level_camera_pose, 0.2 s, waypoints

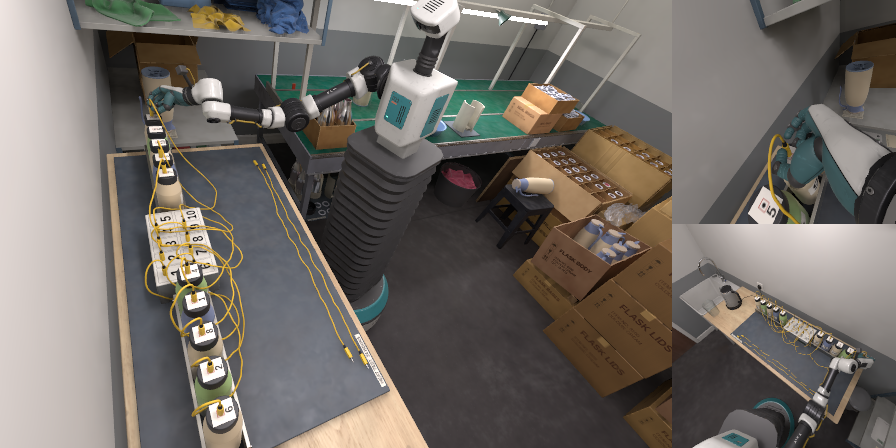R -500 641 1083, -66 58 -48, -61 -4 79, 8, tips 18 31 106, 18 64 108, 7 43 73, -10 40 62, -22 39 56. Base. Camera 870, 15 68 71, 98 -21 0
R375660521434558452439496579008t500500500i500500500m500500500r500500500l500500500 B500500500

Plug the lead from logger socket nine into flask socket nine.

Rt500499500r500500503l500500502
